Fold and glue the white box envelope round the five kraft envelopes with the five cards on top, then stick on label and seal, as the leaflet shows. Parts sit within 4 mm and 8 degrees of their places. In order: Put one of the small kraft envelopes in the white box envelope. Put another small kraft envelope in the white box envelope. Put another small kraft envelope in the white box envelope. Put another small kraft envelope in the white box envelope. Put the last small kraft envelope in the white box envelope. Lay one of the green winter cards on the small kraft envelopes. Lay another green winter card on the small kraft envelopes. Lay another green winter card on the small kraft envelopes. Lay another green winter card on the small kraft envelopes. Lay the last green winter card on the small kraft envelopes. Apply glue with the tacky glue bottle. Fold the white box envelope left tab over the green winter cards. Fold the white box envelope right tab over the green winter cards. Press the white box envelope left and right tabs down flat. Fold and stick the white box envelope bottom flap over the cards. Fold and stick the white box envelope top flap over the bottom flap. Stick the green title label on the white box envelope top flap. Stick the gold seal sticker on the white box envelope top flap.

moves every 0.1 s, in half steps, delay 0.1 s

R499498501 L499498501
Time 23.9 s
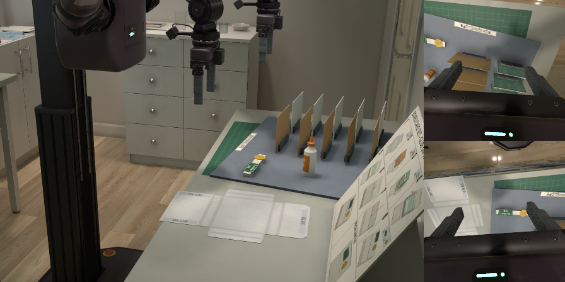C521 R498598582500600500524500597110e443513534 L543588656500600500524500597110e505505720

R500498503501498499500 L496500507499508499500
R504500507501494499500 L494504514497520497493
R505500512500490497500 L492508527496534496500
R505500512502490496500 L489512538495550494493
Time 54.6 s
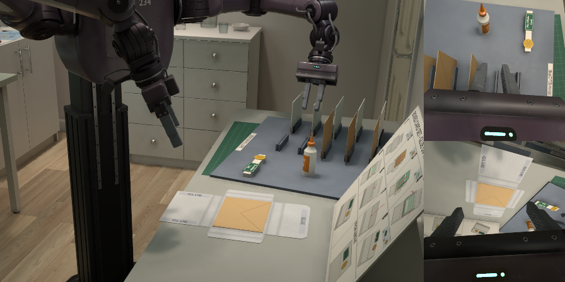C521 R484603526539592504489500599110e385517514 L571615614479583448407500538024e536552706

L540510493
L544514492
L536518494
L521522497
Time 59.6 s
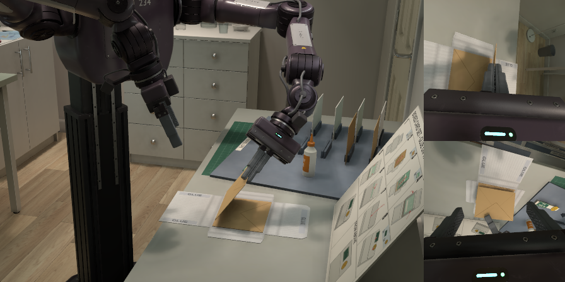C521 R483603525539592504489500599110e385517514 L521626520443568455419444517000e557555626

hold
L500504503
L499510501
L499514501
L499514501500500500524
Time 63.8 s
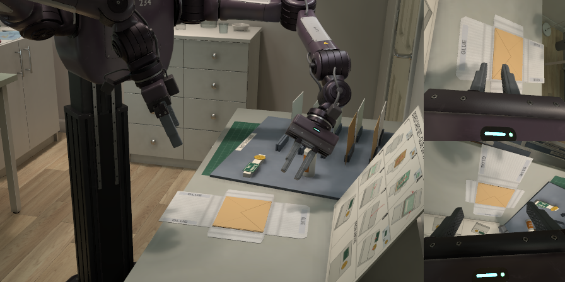C521 R484603526539592504489500599110e385517514 L549629538451573452413457523024e561550642

L558464583495506486500
L558464583496506484500
L555466583495504483500
L554468584495504483500
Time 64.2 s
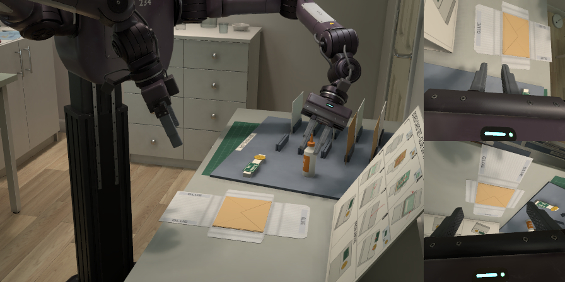C521 R484603525539592504489500599110e385517514 L562621556458576451409468527024e561545659

L555470585496506484500
L552474588496506484500
L548480592496506484500
L542488595496506484500
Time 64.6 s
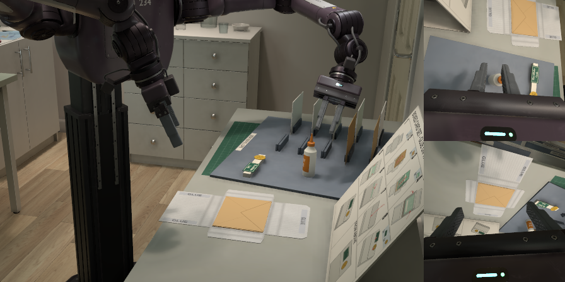C521 R484603526539592504489500599110e385517514 L574615575467579449407481531024e557544675

L538496596499504484500
L533502597499504484500
L528504592498506486500
L521504573499504487500
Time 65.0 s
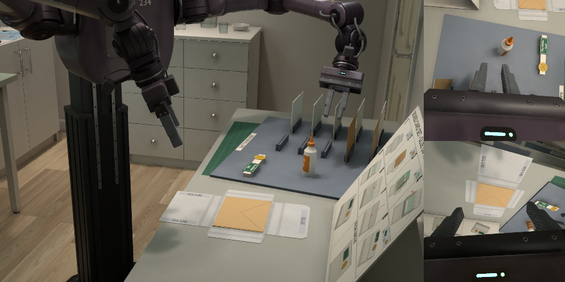C521 R484603526539592504489500599110e385517514 L583614596474581448407493535024e551547689

L514504553499502490500
L506502527
L500500508
hold
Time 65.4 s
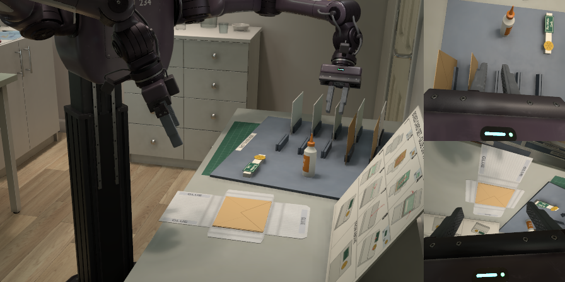C521 R484603526539592504489500599110e385517514 L587615608479582447407500537024e546550696

L497498500
hold
hold
L497496500
L496496498
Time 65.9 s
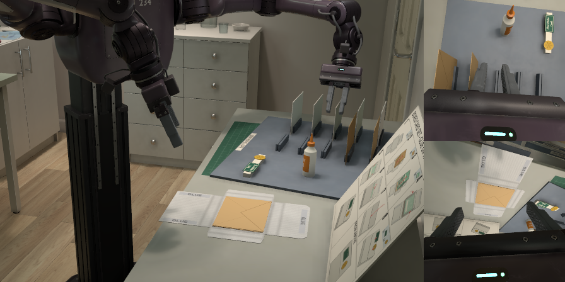C521 R484603526539592504489500599110e385517514 L587616608479582447407500537024e546550695

hold
hold
hold
L513500499
L528506495
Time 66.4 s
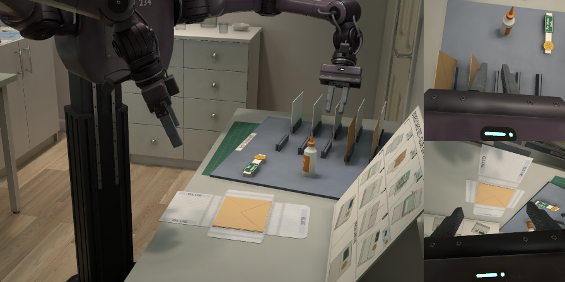C521 R484603525539592504489500599110e385517514 L587615608479582447407500537024e546550695

L539510491
L544514492
L536518494
L521522497
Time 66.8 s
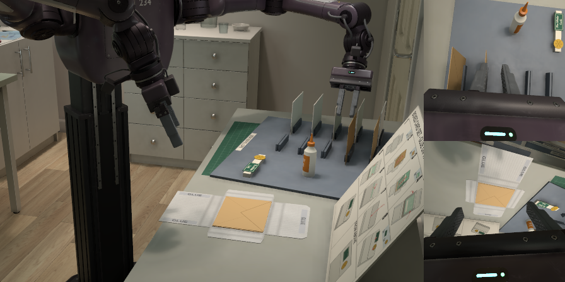C521 R484603525539592504489500599110e385517514 L595618606479582447407500537024e551548689

L508524500
L501524501
L499514501
hold
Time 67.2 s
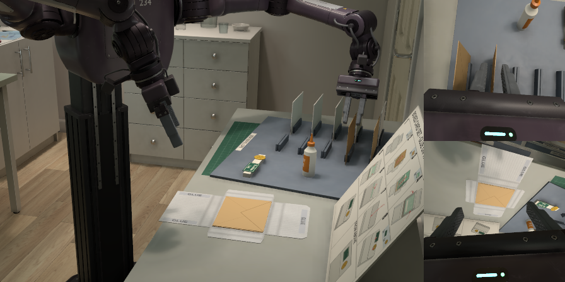C521 R484603526539592504489500599110e385517514 L599623606479582447407500537024e553548686

hold
L497498500501500499476
hold
hold
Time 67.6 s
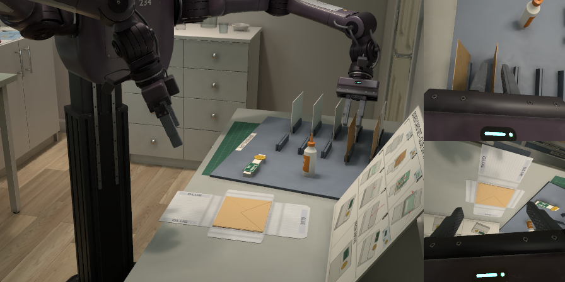C521 R484603525539592504489500599110e385517514 L599624606479583448407500537024e553548685

L496498501
hold
hold
L497494500
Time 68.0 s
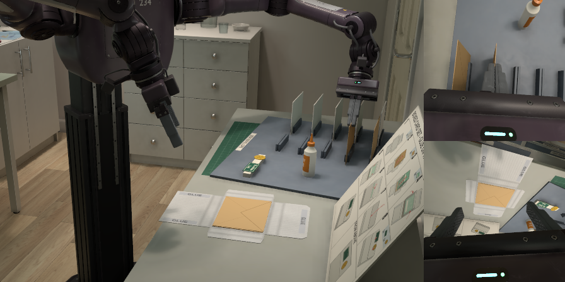C521 R484603526539592504489500599110e385517514 L599624606479583448407500537000e553548686

L497476500
L494458500499500501500
L476452498500498506500
L452454493502496511500
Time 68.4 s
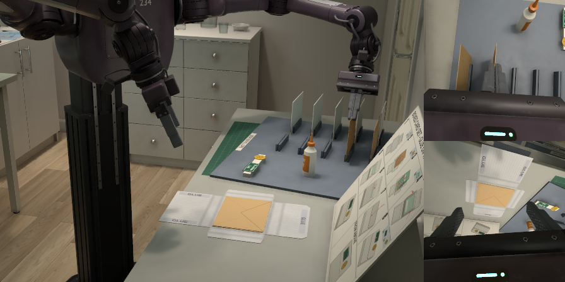C521 R484603525539592504489500599110e385517514 L598618606479582447407500537000e552547686

L426464485504494519500
L403476478505492526500
L393482476507492529500
L392484472507492529500
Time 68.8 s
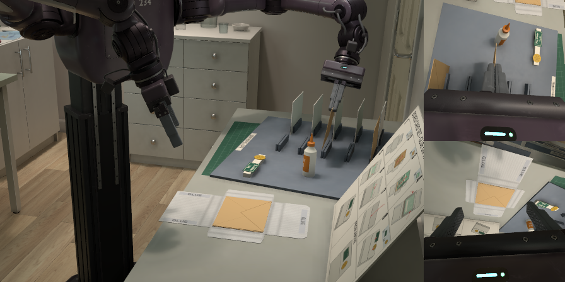C521 R484603526539592504489500599110e385517514 L581612602469580449407484532000e550548690

L397488462507492529500
L401492453507494529500
L410498439507494529500
L421504429509494527500e527484456
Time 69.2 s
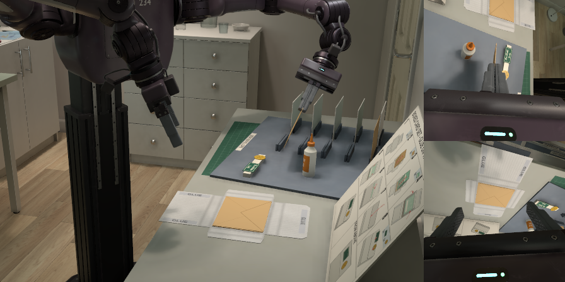C521 R484603526539592504489500599110e385517514 L559610593455575452411462525000e549548691

L429510421510494526500e533478439
L439512414509494522500e534478428
L448516412505496514500
L452518411501498507500
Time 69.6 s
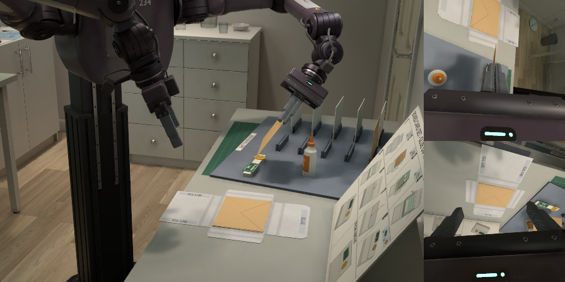C521 R484603525539592504489500599110e385517514 L545613575444569455418445518000e556544679

L455520408500498503500
L457520406
L458522405
L460522407
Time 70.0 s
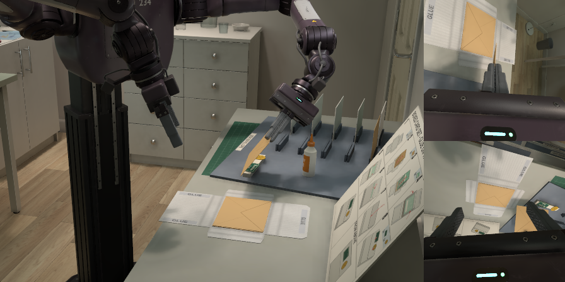C521 R484603525539592504489500599110e385517514 L535617555442568455420443517000e561544661

L460520407
L460520407e495512404
L461520408e487512403
L462520415e484512409
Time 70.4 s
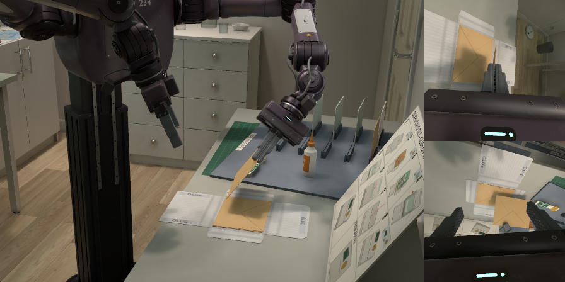C521 R484603525539592504489500599110e385517514 L526622534442568455420443517000e561547641

L470514430e480512426
L479510451e484514447
L490504474
hold
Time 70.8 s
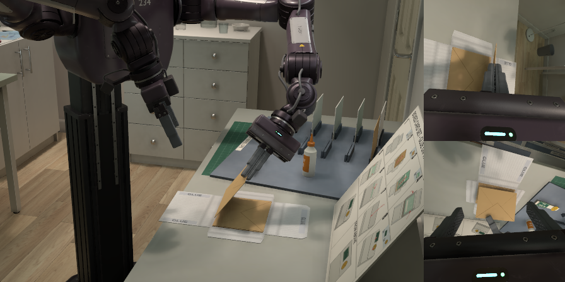C521 R483603525539592504489500599110e385517514 L520625520442568455420443517000e558549626

hold
hold
hold
hold
L501500501
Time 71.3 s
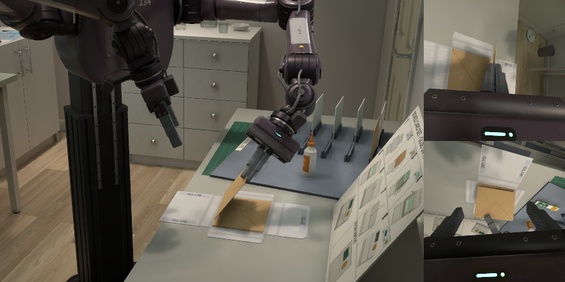C521 R483603525539592504489500599110e385517514 L520626520443568455419443517000e557549625

hold
L500500503
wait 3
L500504503
L500512503
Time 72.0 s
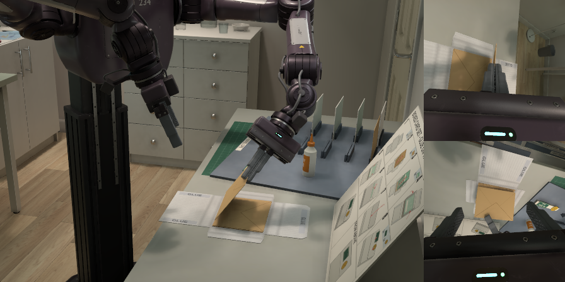C521 R483603525539592504489500599110e385517514 L521626520443568455419443517000e557550625

L499514501
L500512500501502499524
L499508501
L497502503500500500500
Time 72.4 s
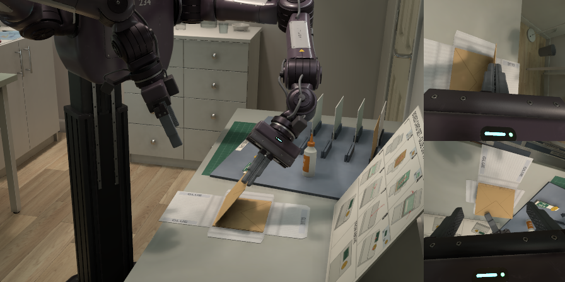C521 R483603525539592504489500599110e385517514 L521629520443569455419444517000e557551624

L497500503
hold
hold
L501500501
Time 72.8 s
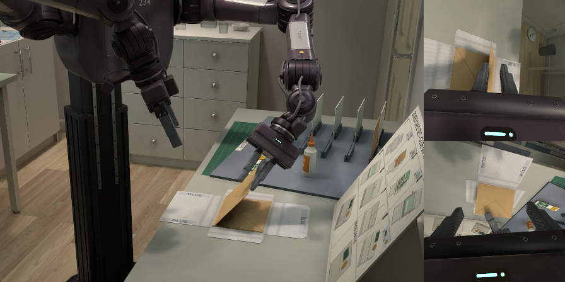C521 R483603525539592504489500599110e385517514 L521630520442569455419444517024e557551624

L513508499
L524518497
L530526494
L531532493
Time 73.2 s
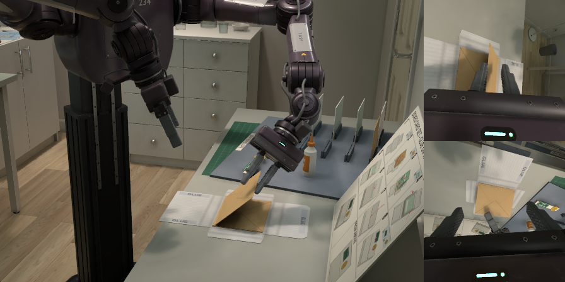C521 R483603525539592504489500599110e385517514 L523632519442569455419444517024e557552623

L528536495
L523538498
L514532498
L507528499
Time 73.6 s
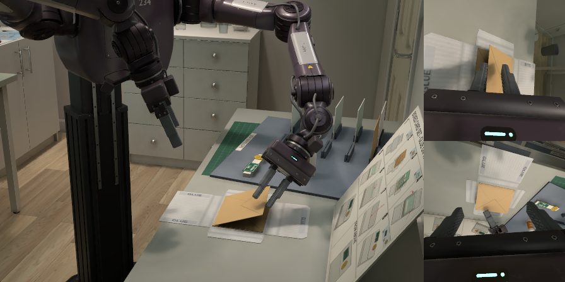C521 R483603525539592504489500599110e385517514 L530640518442569456419443517024e555556619

L504526502
L503524503
L497514503
L494504503
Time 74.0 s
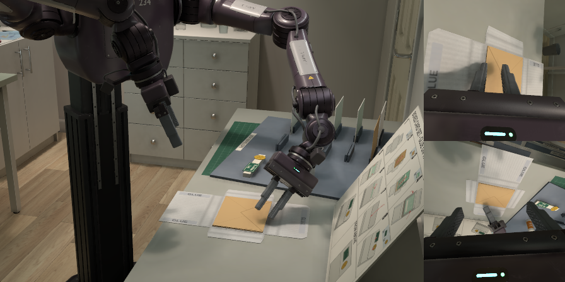C521 R483603525539592504489500599110e385517514 L531646518442569456419443517024e553559617

hold
hold
L506496500
L513494499
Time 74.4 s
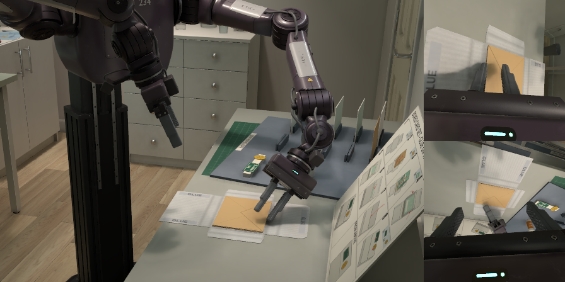C521 R483603525539592504489500599110e385517514 L531647518442569455419444517024e553560617

L513488499
L508482500
hold
hold
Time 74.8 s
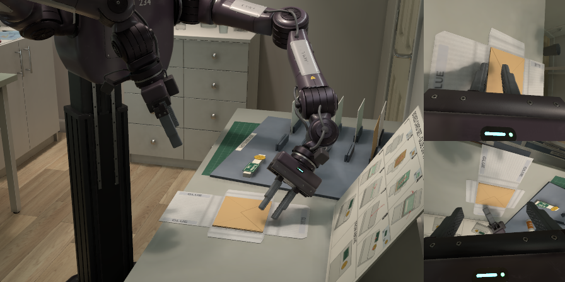C521 R483603525539592504489500599110e385517514 L533645517442569455419444517024e553559616

L499498501
hold
L500494503
L501478507
L508460514499500499500
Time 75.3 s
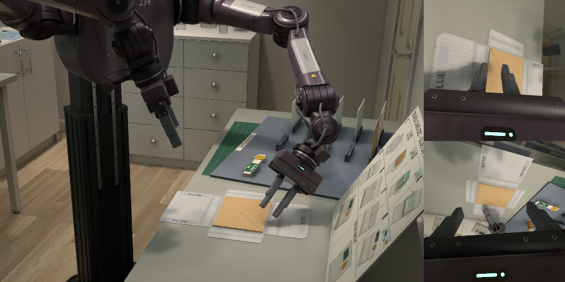C521 R483603525539592504489500599110e385517514 L534643517442569455419444517024e553558617

L528458539496502493500
L549464564495504488500
L562472579495504486500
L565476582494504484500
